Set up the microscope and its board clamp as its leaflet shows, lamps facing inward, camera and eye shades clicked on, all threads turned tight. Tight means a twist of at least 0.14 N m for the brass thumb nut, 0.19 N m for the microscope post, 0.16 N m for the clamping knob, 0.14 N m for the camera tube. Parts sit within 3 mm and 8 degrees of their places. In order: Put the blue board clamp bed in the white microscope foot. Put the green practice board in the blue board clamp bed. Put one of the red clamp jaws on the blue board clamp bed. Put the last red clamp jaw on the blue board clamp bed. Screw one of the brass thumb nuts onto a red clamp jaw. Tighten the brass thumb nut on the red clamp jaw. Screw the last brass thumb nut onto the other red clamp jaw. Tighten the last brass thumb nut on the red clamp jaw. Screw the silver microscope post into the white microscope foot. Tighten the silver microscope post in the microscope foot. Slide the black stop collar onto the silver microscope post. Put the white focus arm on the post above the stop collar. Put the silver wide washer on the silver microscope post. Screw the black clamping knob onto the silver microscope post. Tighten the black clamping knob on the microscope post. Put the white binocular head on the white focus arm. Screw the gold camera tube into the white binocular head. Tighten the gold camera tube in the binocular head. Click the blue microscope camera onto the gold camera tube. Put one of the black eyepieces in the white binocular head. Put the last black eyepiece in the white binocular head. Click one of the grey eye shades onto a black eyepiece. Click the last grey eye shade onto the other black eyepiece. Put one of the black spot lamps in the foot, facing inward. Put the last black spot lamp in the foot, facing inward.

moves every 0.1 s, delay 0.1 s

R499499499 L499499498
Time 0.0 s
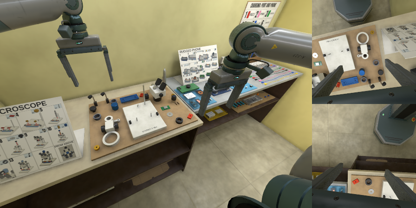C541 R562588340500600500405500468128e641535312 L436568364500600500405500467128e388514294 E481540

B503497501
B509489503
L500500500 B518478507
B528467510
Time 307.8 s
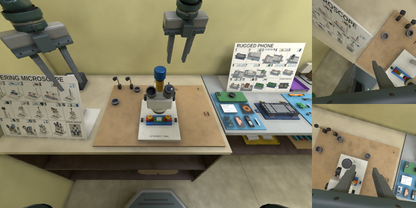C548 R523574371497598520599500514052e601503318 L427569332500600500571500570050e356525292 E500548

R506569523491495498500e490543525
R507569522491495498500e488543524
R507569523491495499500e486544523
R507568522492495499500
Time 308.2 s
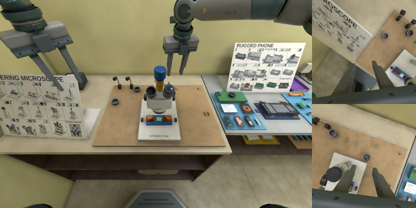C548 R525593378498599511598500519052e598516325 L427569332500600500571500570050e356525292 E500548

R506564520492495499500
R506559516493496498500
R504550510494496498500
R503540505
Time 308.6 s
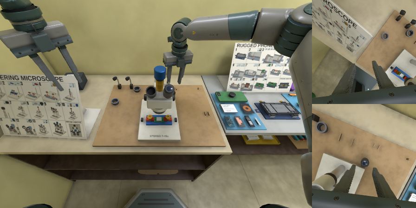C548 R526614384500600501597500524052e593529331 L427569332500600500571500570050e356525292 E500548

R502525501
R501513500
R501504499500500500500
hold
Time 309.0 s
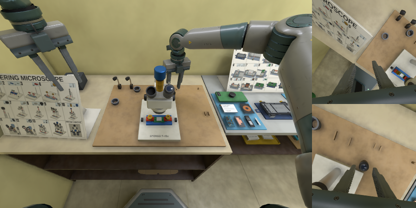C548 R526619384500600500597500525052e592533332 L427569332500600500571500570050e356525292 E500548

hold
hold
R501508499
R501516499
R501525499
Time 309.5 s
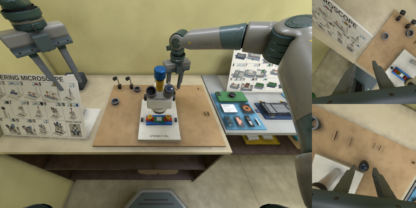C548 R526621384500600500597500525052e592534333 L427569332500600500571500570050e356525292 E500548

R501528499
R501526499
R500522499
R500513499
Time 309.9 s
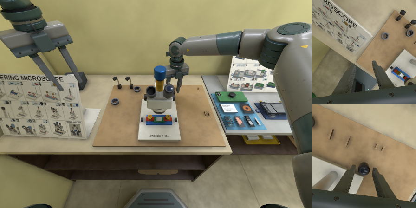C548 R526630384500600500597500525052e591539334 L427569332500600500571500570050e356525292 E500548

hold
hold
R501500499
hold
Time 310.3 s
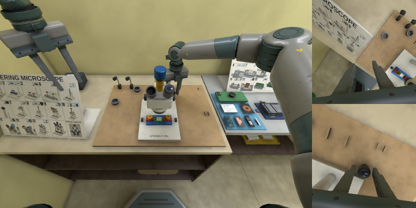C548 R526632384500600500597500525052e591540334 L427569332500600500571500570050e356525292 E500548

hold
hold
hold
hold
R502499499
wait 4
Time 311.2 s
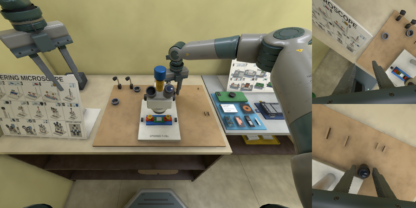C548 R527632384500600500597500525052e591540334 L427569332500600500571500570050e356525292 E500548

R501499499500500500474
hold
hold
R501497500
R501486500
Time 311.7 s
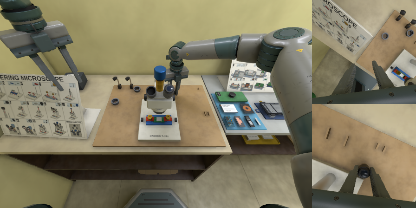C548 R527631384500600500597500525035e591540334 L427569332500600500571500570050e356525292 E500548

R501471500501499499500
R501453500503497499500
R502439500504495498500e501463493
R502430500505494497500
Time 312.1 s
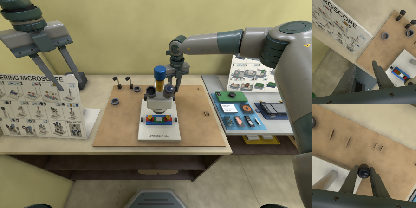C548 R527620385501600502596498527035e592533332 L427569332500600500571500570050e356525291 E500548

R502425500506494497500
R501424500506494497500
R501424500506493497500
R501424501506493497500
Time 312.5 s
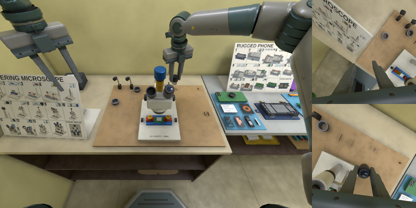C548 R527598385504600509594493534035e593520329 L427569332500600500571500570050e356525292 E500548

R502424501506493497500
R501423501506494497500e493461485
R501423500506494498500e492462484
R501423500506494498500
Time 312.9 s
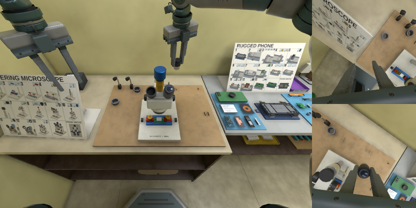C548 R527574386506599516591488540035e591507324 L427569332500600500571500570050e356525292 E500548

R501423499506493498500
R499424496507493498500
R496427490507493498500
R490436475507494498500
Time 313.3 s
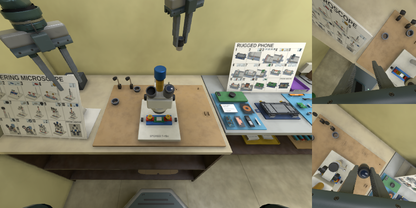C548 R527550385507597523588483545035e590496318 L427569332500600500571500570050e356525292 E500548

R484448461506494498500
R477465447506494498500e501470478
R474480439506493498500e502473478
R472492434506493499500
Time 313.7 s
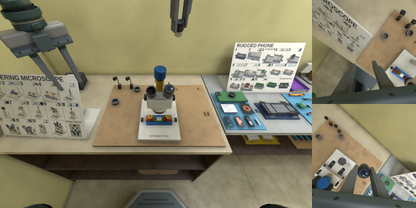C548 R519537370507595532583477550035e590487311 L427569332500600500571500570050e356525292 E500548

R471500433506493499500
R471508433506494499500
R471515434506494499500
R472525437506493500500
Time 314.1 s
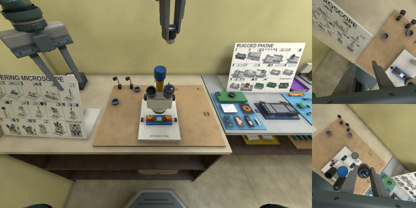C548 R511538352506592538580472553035e589480306 L427569332500600500571500570050e356525292 E500548

R474533439505493500500
R475540443505493500500e481491497
R477544446505494500500
R478545452505494500500
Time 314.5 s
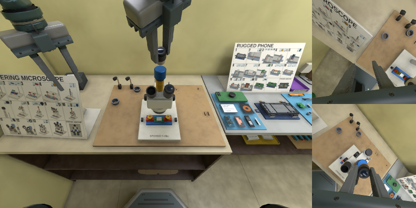C548 R502550334504589545576468557035e584476304 L427569332500600500571500570050e356525292 E500548

R481544460505494500500
R487540475504495500500
R493534489503496500500
R497523498
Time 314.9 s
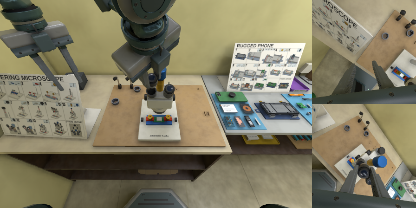C548 R497564325502587550572464560035e575476306 L427569332500600500571500570050e356525292 E500548

hold
hold
hold
hold
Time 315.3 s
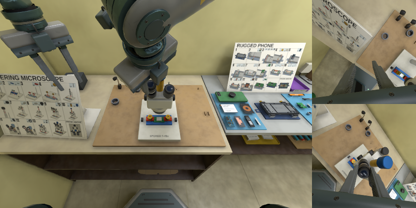C548 R497566325501587550572464560035e574477307 L427569332500600500571500570050e356525292 E500548

hold
R501500499
R502501499
R502502499
R501504500
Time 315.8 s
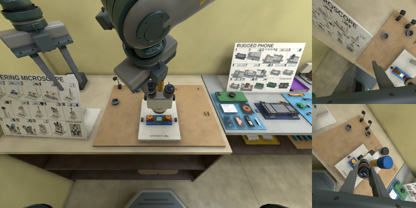C548 R497566325501587550572464560035e574478307 L427569332500600500571500570050e356525292 E500548

R501505501
R501506502
R501506503
R501506503
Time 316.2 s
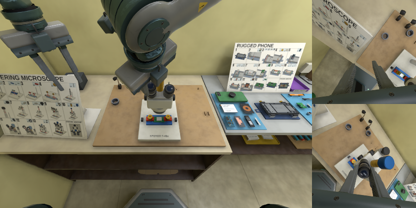C548 R497568326501587550572464560035e573479309 L427569332500600500571500570050e356525292 E500548

R501506503
R501505503
R501505503e499502503
R501506503
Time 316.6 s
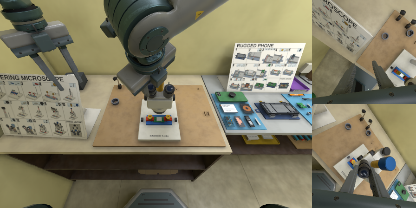C548 R497570327501587550572464560035e573480310 L427569332500600500571500570050e356525292 E500548

R501506503
R501506503
R501506503
R501505502
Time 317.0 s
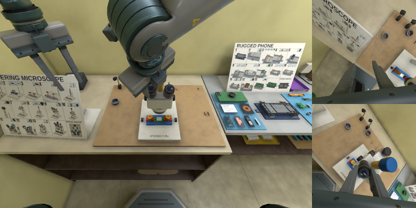C548 R497573329501587550572464560035e572481311 L427569332500600500571500570050e356525292 E500548

R501503501
hold
hold
R501501500500500500510 L506506509500497500511
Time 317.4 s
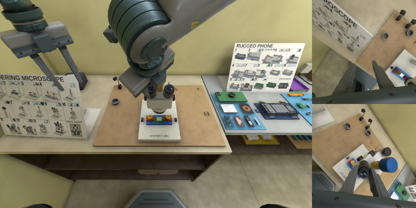C548 R497573329501586551572464560036e572481311 L427569332500600500571500570050e356525293 E500548

R501498498500500500508 L513514518500494500500e510501514
R501488493 L521524532500490500500e518503525
R503476486 L527531540500487500500e525505533
R514468481497500500500 L531535547501485500500e530508538
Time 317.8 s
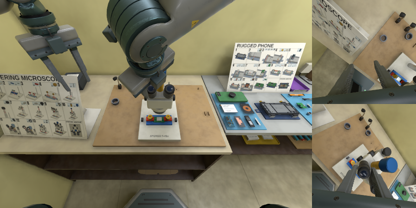C548 R497571327501586550572464560043e573479309 L432575340500600500565500576061e361526298 E500548

R528467482494500500500 L533537550501484500500
R545475489491500500500 L534539552501483500500
R559486497489500501500 L535540553501483500500
R568495503488500501500e581527491 L535540554501483500500
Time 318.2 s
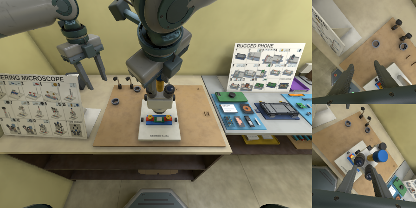C548 R508562324501590544572469562043e588479305 L442587356500600499551500586061e371530311 E500548

R571500505488500500500e582532489 L535540554501483500500
R572501506488500500500e578534484 L534539554501483500500
R571501505488500500500 L534539553501483500500
R571502506488500500500 L533539553501483500500
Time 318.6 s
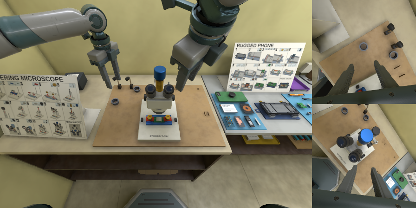C548 R529562326500595532572478566043e613489300 L452600372500600499534501594061e384535322 E500548

R571504506487500500500 L534540553502483500500e552521532
R571506506487500499500 L534540553501483500500e556520530
R571507506488501499500 L533540553502483500500
R570509505488501499500e546538474 L530539548502484500500
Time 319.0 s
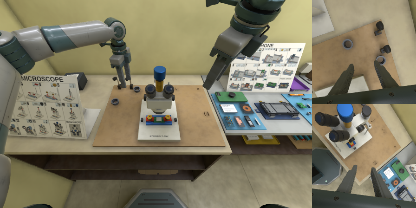C548 R551564328500598518572487569043e633502292 L462612389500600499517501599061e400541331 E500548

R569509506488501500500e541536474 L526539541502486500500
R565510505489500500500e534532476 L518536529501489500500
R559509505490500499500 L511532518501491500500
R548508504492500499500 L504522509
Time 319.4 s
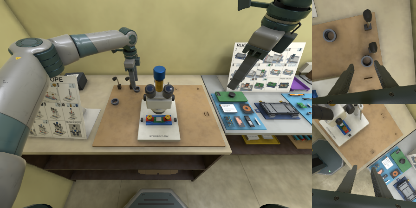C548 R574568330499600505572497569043e645513283 L469625400500600499502501600061e413548336 E500548

R537506503494500499500 L501512503
R523503501496500499500
hold
hold
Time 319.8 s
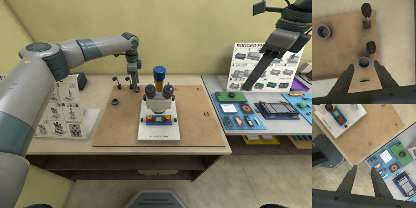C548 R582569331499600500572500570043e649517280 L470627401500600500501500600061e414550336 E500548

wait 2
R499499499
hold
R498499499 L499499499
R497499499 L498499499
hold
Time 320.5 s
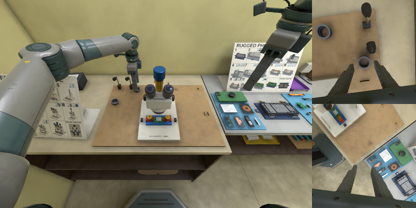C548 R582569331500600500572500569043e649517281 L470628401500600500501500600061e414550336 E500548

hold
hold
hold
L499508499
L499518499
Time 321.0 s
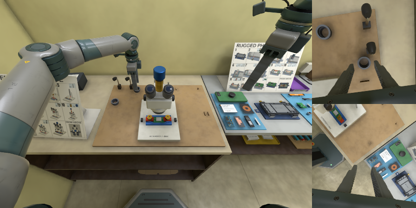C548 R582569331500600500572500570043e649517281 L469628401500600500501500600061e414551336 E500548

L499524499
L499523499
L499515499
hold
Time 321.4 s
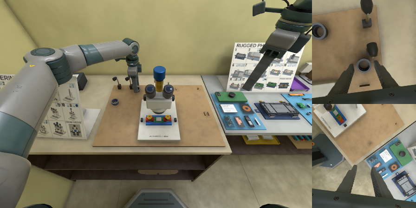C548 R582569331500600500572500570043e649517281 L469635401500600500501500600061e415555336 E500548

hold
L499500499
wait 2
L499499499500500500471
hold
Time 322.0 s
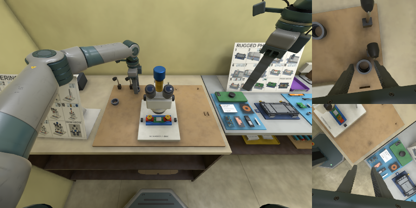C548 R582569331500600500572500570043e649517281 L469636401500600500501500600061e415556336 E500548

hold
L500496499
L500486498501500500500
L500472497502500500500
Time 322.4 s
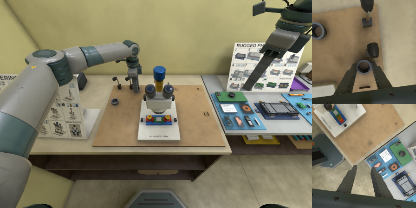C548 R582569331500600500572500569043e649517281 L470635401500600500501500600045e415555336 E500548

L502456493504500500500e490475497
L505444487505500500500e487465495
L508436482506500500500
L511433478506500500500
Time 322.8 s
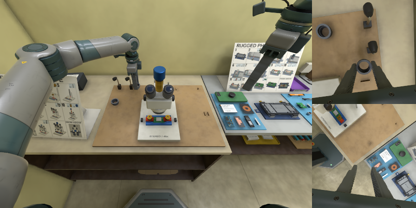C548 R582569331500600500572500569043e649517281 L471620398500600505501495600045e410545335 E500548

L511432476506500500500
L512432475506500500500
L511432475506500500500e492461490
L511432475506500499500e494459489
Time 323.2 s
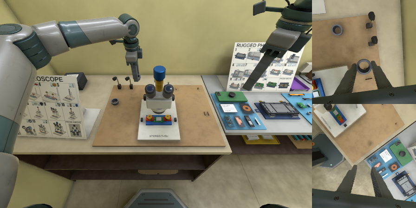C548 R582569331500600500572500569043e649517281 L474601392500599512501488599045e406533332 E500548

L511432475507500499500
L512432475507501500500
L512432475507501500500
L512432475507500500500
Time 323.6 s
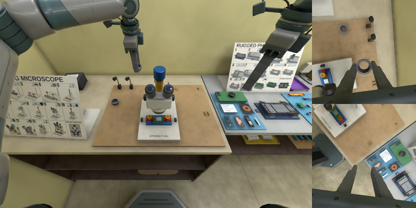C548 R582569331500600500572500569043e649517281 L479578384500598520501480598045e405520328 E500548

L513433473507500500500e505461486
L514435470507500500500e507460485
L518441463506500500500e508461485
L521450456506500500500e509465486
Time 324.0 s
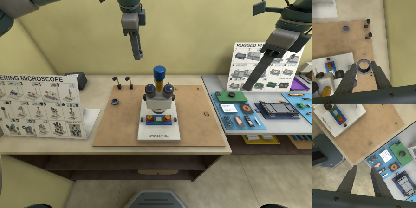C548 R582569331500600500572500569043e649517281 L483558375500596528501472596045e406508323 E500548

L525465448506500500500e510469487
L528478442507500500500
L529491438507501500500
L530500436507501500500
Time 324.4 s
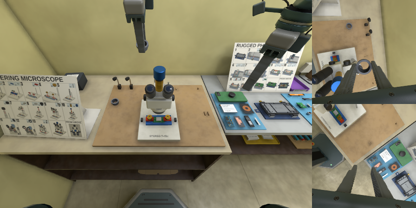C548 R582569331500600500572500569043e649517281 L491549361500594535501465594045e409498319 E500548

L530507436506501500500
L530511436506500500500
L530515437506500500500e534479495
L530517438506500500500e539478494
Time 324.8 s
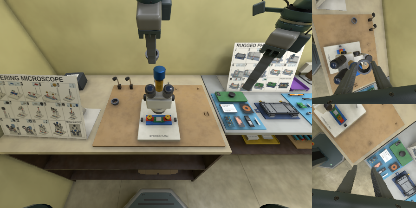C548 R582569331500600500572500570043e648517281 L500551342500591542501458591045e417492318 E500548

L528520443506500499500
L525521451505500499500
L517524468504500499500
L511524484503501500500
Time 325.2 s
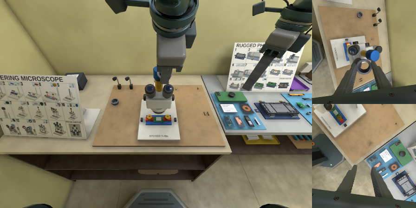C548 R581569331500600500572500569043e648517281 L509557325500588548501452588045e429486316 E500548

L505519495
hold
hold
hold
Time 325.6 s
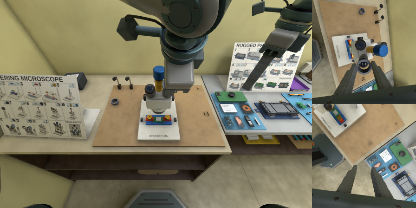C548 R581569331500600500572500570043e648517281 L511563323501587550502450587045e433487317 E500548

hold
hold
hold
L498501499
L498502499501500500500
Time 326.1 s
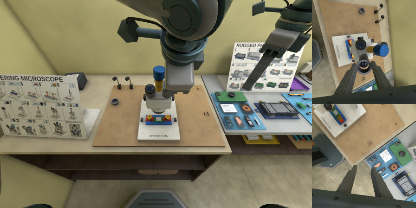C548 R581569331500600500572500570043e648517281 L511563323501587550502450587045e433487317 E500548

L498504500
L499505502
L499506502
L499506503
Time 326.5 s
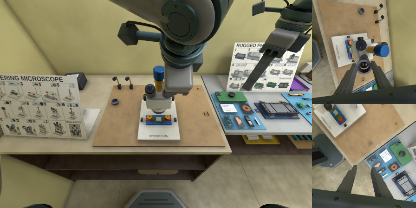C548 R581569331500600500572500569043e648517281 L511564323501586551502449586045e433488318 E500548

L499506503
L499506503
L499506503
L499506503
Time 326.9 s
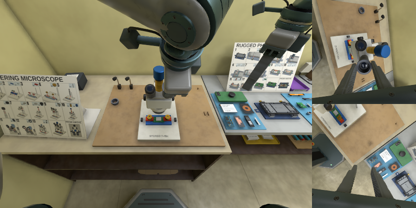C548 R581569331500600500572500569043e648517281 L511566325501586551502449586045e433489319 E500548

L499508504
L498510505
L498510505
hold
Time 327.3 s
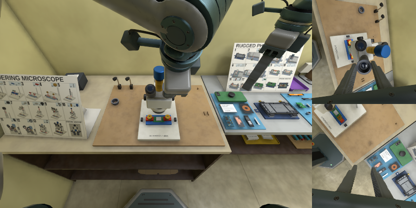C548 R581569332500600500572500569043e648517282 L511567326501586551502449586045e433490320 E500548

L498506503
L498503501
L498500499
L498498498
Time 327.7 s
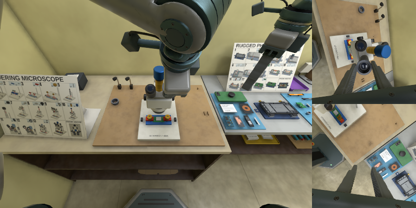C548 R581569332500600500572500569043e648517282 L511567326501586551502449586045e433490320 E500548

L498497497
hold
hold
hold
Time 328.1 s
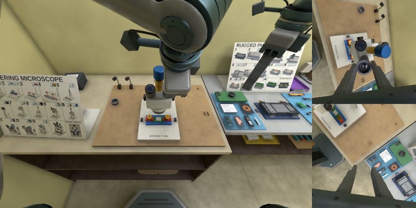C548 R581569331500600500572500570043e648517281 L511567325501586551502449586045e433490319 E500548

hold
hold
L499499499500500500517
L499497498
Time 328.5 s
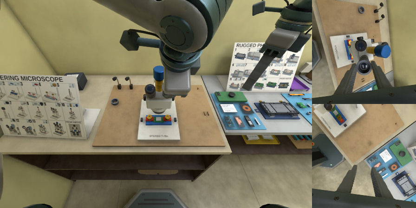C548 R581569331500600500572500570043e648517281 L511567324501586551502449586059e433489319 E500548

L497488494
L493478491498500501500
L479472501496501502500
L464473515494502503500
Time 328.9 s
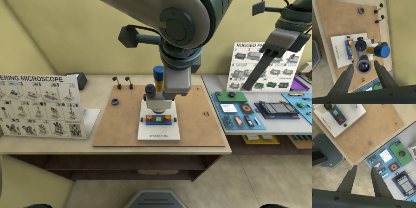C548 R581569331500600500572500569043e648517281 L509562323500587550503450587062e430487317 E500548

L451479530493503504500e440513497
L444485539492503504500
L442489543492503505500
L441492544492502505500
